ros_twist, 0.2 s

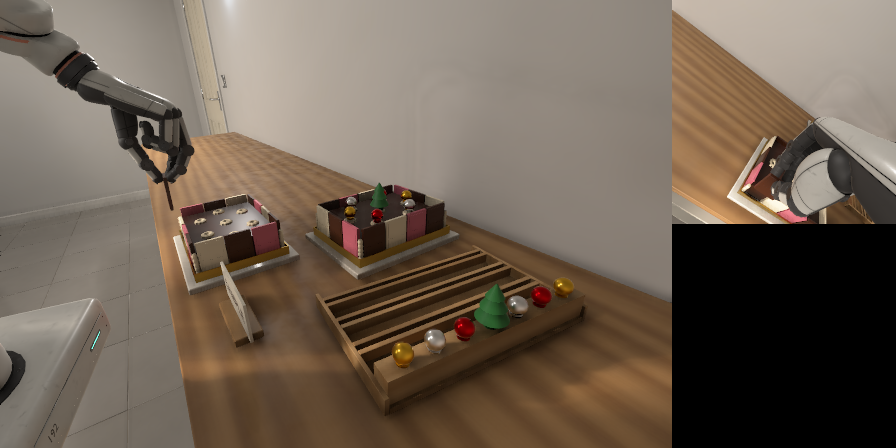R 314 318 969, 0 0 -100, 98 18 0, 2, tips 22 54 176, 34 77 178, 9 77 178, -15 61 79, -31 59 72. Camera 438 -406 1121, 27 87 -41, 94 -33 -6

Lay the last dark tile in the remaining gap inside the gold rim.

twist: {linear: {x: 0.010, y: 0.009, z: -0.066}, angular: {x: 0.08, y: -0.19, z: -0.04}}
gripper: {position: 0.000}
thumb: {thumb_x: 0.000, thumb_y: 0.000, thumb_z: 0.000}
index: {index_x: 0.000, index_y: 0.000, index_z: 0.000}
middle: {middle_x: 0.000, middle_y: 0.000, middle_z: 0.000}
ring: {ring_x: 0.000, ring_y: 0.000, ring_z: 0.000}
little: {little_x: 0.000, little_y: 0.000, little_z: 0.000}
